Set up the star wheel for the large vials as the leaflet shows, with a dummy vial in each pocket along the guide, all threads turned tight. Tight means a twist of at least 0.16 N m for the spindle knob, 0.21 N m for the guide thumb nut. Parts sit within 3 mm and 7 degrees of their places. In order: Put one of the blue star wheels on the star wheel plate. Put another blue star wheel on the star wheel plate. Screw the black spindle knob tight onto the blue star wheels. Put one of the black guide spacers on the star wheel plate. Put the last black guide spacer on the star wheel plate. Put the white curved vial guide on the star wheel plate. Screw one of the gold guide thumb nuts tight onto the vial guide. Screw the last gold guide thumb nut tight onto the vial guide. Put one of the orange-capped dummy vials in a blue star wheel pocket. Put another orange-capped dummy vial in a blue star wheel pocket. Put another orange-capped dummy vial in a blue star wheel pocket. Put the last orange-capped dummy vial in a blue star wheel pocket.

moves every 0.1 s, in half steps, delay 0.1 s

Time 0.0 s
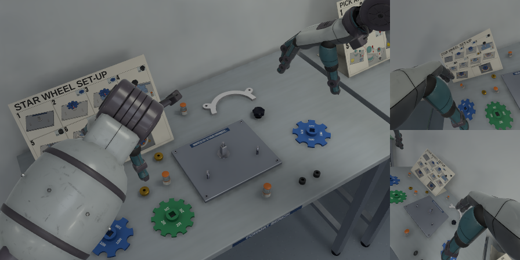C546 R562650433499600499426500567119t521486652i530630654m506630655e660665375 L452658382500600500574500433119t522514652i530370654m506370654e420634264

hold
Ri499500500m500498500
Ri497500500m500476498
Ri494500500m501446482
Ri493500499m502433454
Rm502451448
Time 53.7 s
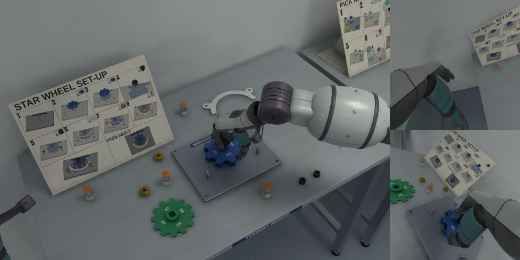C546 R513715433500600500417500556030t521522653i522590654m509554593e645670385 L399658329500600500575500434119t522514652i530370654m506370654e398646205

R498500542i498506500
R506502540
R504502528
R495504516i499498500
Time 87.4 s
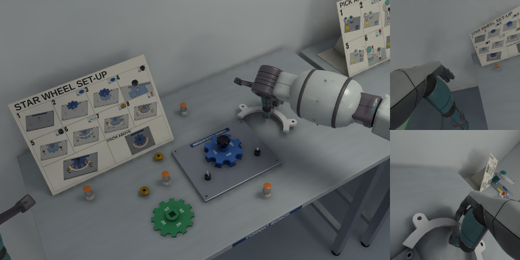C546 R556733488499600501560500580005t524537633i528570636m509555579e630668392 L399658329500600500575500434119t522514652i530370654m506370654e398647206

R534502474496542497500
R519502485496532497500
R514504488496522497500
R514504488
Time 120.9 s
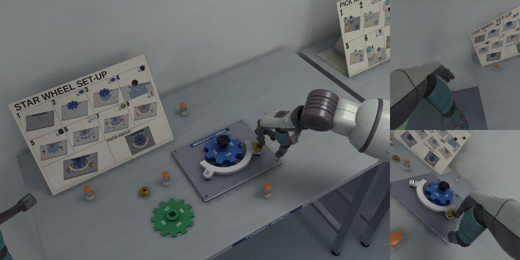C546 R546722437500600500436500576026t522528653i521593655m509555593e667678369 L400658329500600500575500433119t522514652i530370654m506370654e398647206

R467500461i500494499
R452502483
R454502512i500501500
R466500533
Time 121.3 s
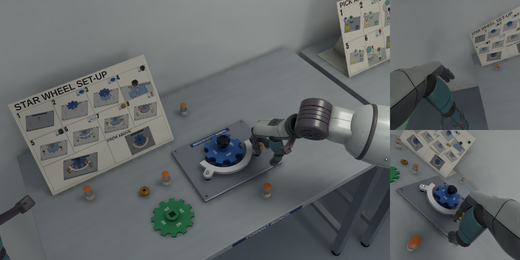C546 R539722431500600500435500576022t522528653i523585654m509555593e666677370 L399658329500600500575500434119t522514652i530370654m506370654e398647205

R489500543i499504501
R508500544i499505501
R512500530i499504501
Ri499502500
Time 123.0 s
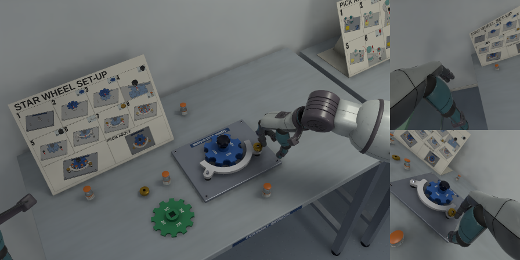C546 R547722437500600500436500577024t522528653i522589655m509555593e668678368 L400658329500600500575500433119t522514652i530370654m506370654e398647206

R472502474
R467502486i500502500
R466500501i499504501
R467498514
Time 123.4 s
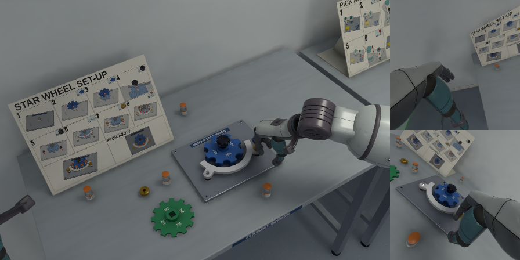C546 R541722431500600500435500576021t522528653i523584654m509555593e666677369 L399658329500600500575500434119t522514652i530370654m506370654e398647205

R475498525
R484500534i500503500
R500502537
R512502534i499504500
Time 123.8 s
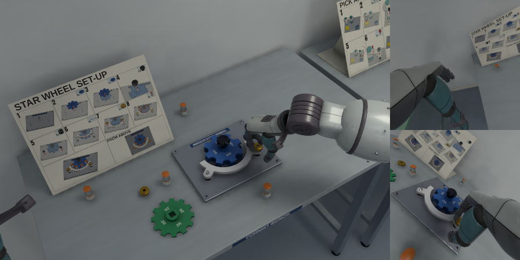C546 R536722435500600500435500576022t522528653i523586655m509555593e661675374 L399658329500600500575500434119t522514652i530370654m506370654e398647206

R509500525
R500498516
R494500510i500499500
R492502507500494500500
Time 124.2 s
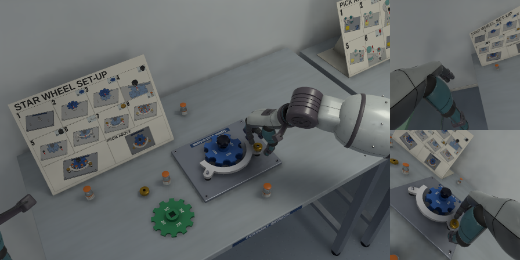C546 R537722441500600500435500576024t522528653i522590655m509555593e660675375 L400658329500600500575500433119t522514652i530370654m506370654e398647206

R496502505500470500500
R499500503500444500500i500499500
R503502501501430502500
R502500499499428503500
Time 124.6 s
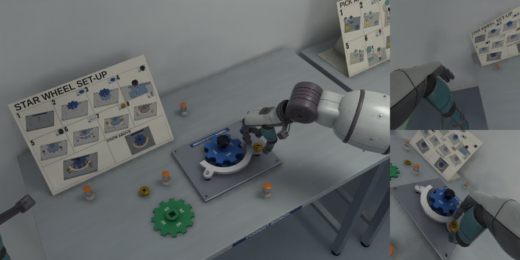C546 R536722442501600500420501560023t522528653i522589655m509555593e659675376 L399658329500600500575500434119t522514652i530370654m506370654e398647206

R500498500498428501500
R498500501498426501500
R498502501498420501500e454484532 Le502500499
R498500501498416501500i500498500
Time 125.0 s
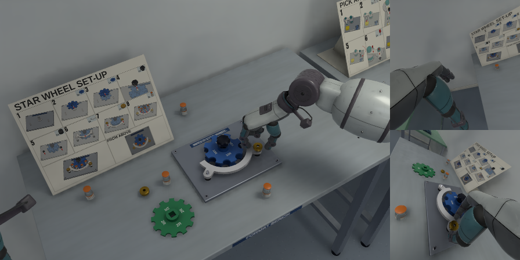C546 R536723442500600500400500509023t522528653i522589655m509555593e655674379 L400658329500600500575500434119t522514652i530370654m506370654e398647206

R498496501498410501500t500503500i501495500
R499500498499402498500e411478549 Le500502500
R498498501499398498500t500503500i501495500
R498496501499406498500t500503500i500495500
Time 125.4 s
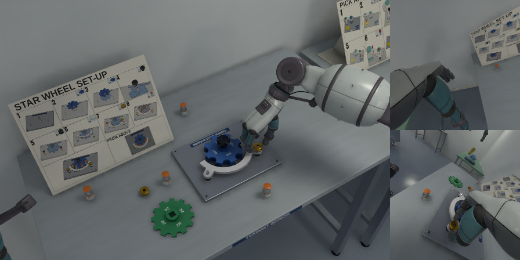C546 R536723442499600501417499445019t522530653i523585655m509555593e640670388 L400658329499600500575500434119t522514652i530370654m506370654e398647206

R497500499498442497500
R499500498498478497500t500503500i500495500
R502500499t500503500i501495500
Ri500501500
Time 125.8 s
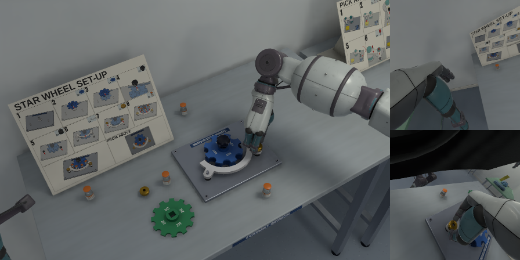C546 R535722442499600500449499414014t522533653i523580655m509555593e627668393 L399658329500600500575500434119t522514652i530370654m506370654e398647206

Rt500506499i501493498m500500499
Rt501513497i502484495m500499496
R500500500500506500500t503520494i504477492
R500500500500530500500m500500496e529498491
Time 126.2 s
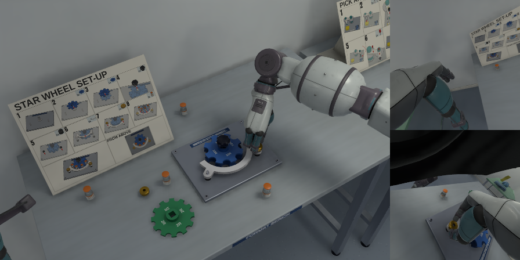C546 R536722442500600499449499414012t521535653i523579655m509555591e627668394 L399658329500600500575500434119t522514652i530370654m506370654e398647206

R503500501500556500500t503520494i504478493m500500496
R503500501500568500500i503479493m500500496
R502500499500568500500m500500496
R502500499501552502500m500500496
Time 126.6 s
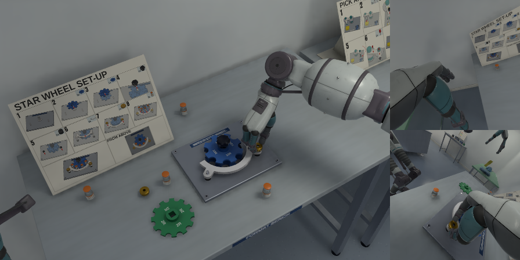C546 R536722442501600499423500436010t521536652i524578655m509554586e636669390 L399658329500600500575500434119t522514652i530370654m506370654e398647206

R502500499501534502500
R502500499499526503500m500500496
R501500497499524503500
R501500497501522502500
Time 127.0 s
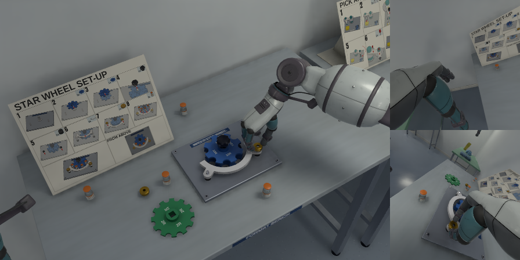C546 R536722442500600499407500462010t521535652i524577654m509554582e644671385 L399658329500600500575500434119t522514652i530370654m506370654e398647206

R501500497500526500500m500502498
R501500497500544500500
R501502497500562500500
R501500497500568500500
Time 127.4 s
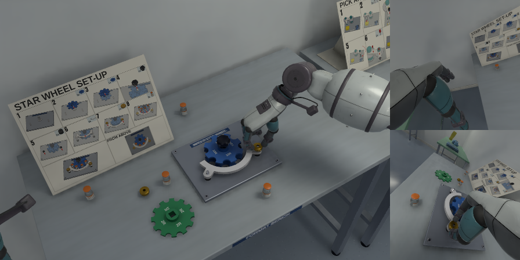C546 R536722442500600499401500485011t521535652i524577654m509556578e650672382 L399658329500600500575500434119t522514652i530370654m506370654e398647206

R501500497500570500500
R501502497503572501500
R501502497503572501500
R501502497501572502500t505520495
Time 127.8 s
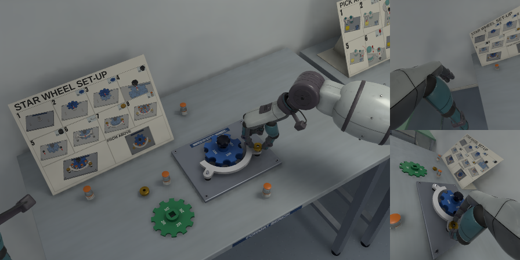C546 R536722443500600499407501537011t520535652i524577654m509556578e658674377 L399658329500600500575500434119t522514652i530370654m506370654e398647206

R501502497500570500500
R499500498502570499500t507520495
R499502498502572499500
R498502497502572499500t510521494
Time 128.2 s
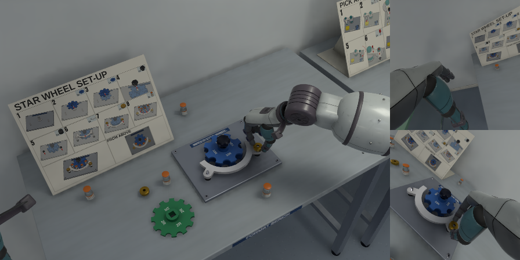C546 R536722442499600499438501579011t517535652i524577655m509556578e659674376 L400658329500600500575500434119t522514652i530370654m506370654e398647206

R498500497501572497500e461486528 Le502500499
R496500497501572497500
R496500497501572497500
R499500498501572497500e438478537 Le501500502
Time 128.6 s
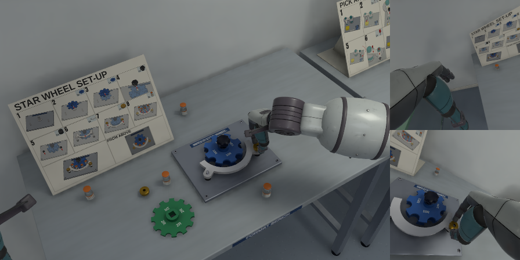C546 R536722442499600499487501599010t518536652i524577654m509556578e652672381 L399658329500600500575500434119t522514652i530370654m506370654e398647206

R499500498501568497500t511519495
R499500498500552496500
R500500500500478500500
Rt514519494i502480493
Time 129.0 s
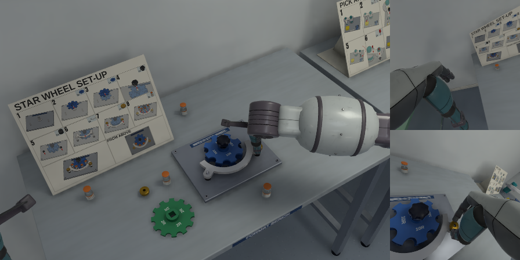C546 R536722442499600499533501595009t516537652i525577655m509556578e640669387 L399658329500600500575500434119t522514652i530370654m506370654e398647206

hold
hold
hold
R497500499500514500500
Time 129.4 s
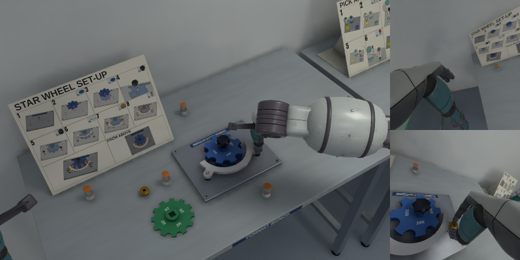C546 R536722442498600499515501599010t522536652i524577654m509556578e645670385 L400658329499600500575500434119t522514652i530370654m506370654e398647206

R499500498500524500500
hold
hold
R499500498500504500500
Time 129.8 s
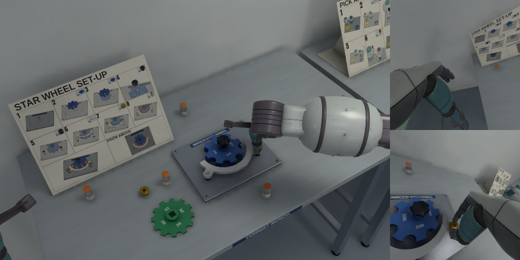C546 R536722442498600499525501597010t520536652i524577654m509556578e643670386 L399658329500600500575500434119t522514652i530370654m506370654e398647206

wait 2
Rt508515496i502485495
Rt503505499i501495499
R499498498t500499500i500501500
R499494498
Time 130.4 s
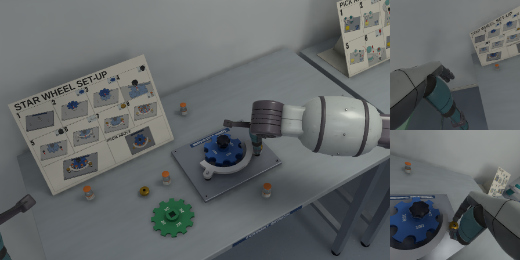C546 R536722442498600499525502597011t520536652i524578655m509556578e643670386 L399658329500600500575500434119t522514652i530370654m506370654e398647206

R497482499t501499500
R493468495t501499500i500500499
R477454483500496500500t500496500i499503500m500500502
R461450471501490497500t501492501i499509500m500499507
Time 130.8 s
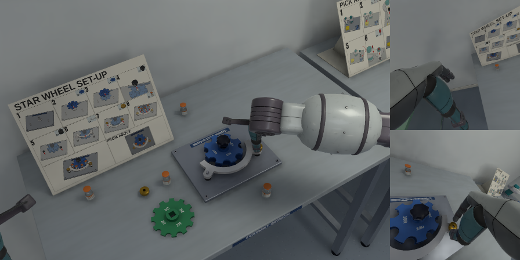C546 R535718442498600499526501597012t520535652i524578654m509556578e642669387 L399658329500600500575500434119t522514652i530370654m506370654e398647206

R455462468501480497500i499508500e480482509
R453478469499470498500t501497501i499506500m500500507e489486504
R447488463499466498500m499500507e483488507
R439492456500464500500m499499506
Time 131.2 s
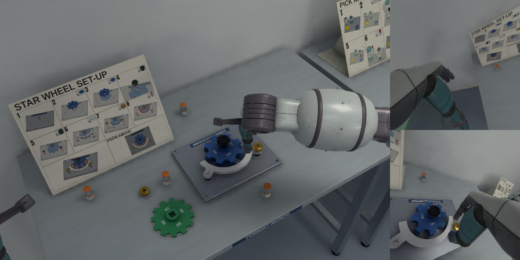C546 R526710435499600499512501599023t521528653i523587654m509555585e638666389 L399658329500600500575500434119t522514652i530370654m506370654e398646205

R429492455500464500500m500500503
R427496456500466500500m500500502
R424498458500464500500m500500502
R421502461500464500500e458486514
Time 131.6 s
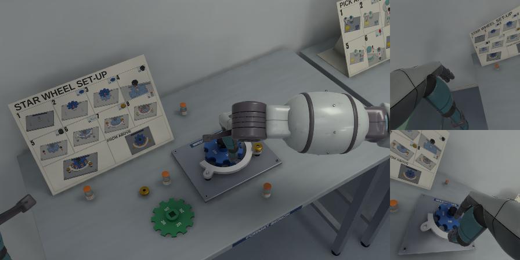C546 R511708426500600500485500599023t521528653i522588655m509555591e631664391 L400658329500600500575500434119t522514652i530370654m506370654e398647206

R421506468500466500500e456486515
R417506473501466502500e451490515
R412512478499464503500e449492515
R411516483499464503500
